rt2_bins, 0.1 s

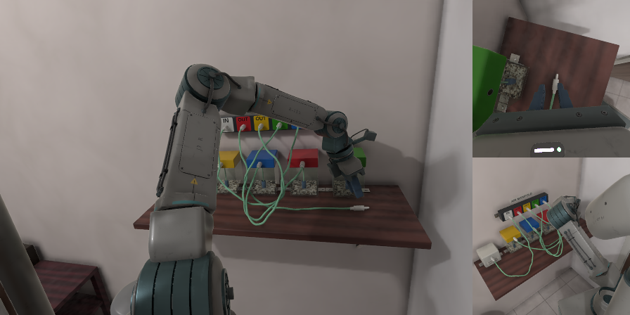R 650 -74 63, 24 -25 -94, -75 -66 -2, 24. Camera -108 -260 459, 73 59 -33, 59 -80 -12

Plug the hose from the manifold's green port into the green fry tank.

0 128 127 128 128 129 121 198
